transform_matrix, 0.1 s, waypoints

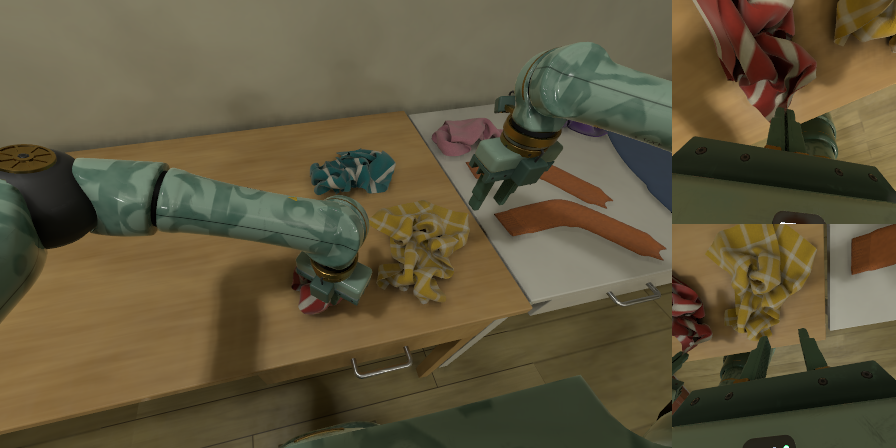R 420 -354 1015, 0 0 -100, 5 -100 0, 40. L 353 -57 893, 3 2 -100, -66 -75 -3, 2. Base. Head -12 52. Camera 129 -16 1398, 60 -13 -79, -21 -98 0
right matrix: 0.999 0.048 0.003 0.420 0.048 -0.999 0.000 -0.354 0.003 0.000 -1.000 1.015; gripper: 0.040
left matrix: 0.751 -0.660 0.025 0.353 -0.660 -0.751 0.022 -0.057 0.005 -0.033 -0.999 0.893; gripper: 0.002
base: 0.000 0.000 0.000
head: -0.208 0.907

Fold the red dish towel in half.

right matrix: 0.995 0.099 0.002 0.421 0.099 -0.995 0.000 -0.348 0.003 0.000 -1.000 1.018
left matrix: 0.773 -0.634 0.025 0.361 -0.635 -0.772 0.032 -0.047 -0.001 -0.040 -0.999 0.918; gripper: 0.003
head: -0.196 0.905
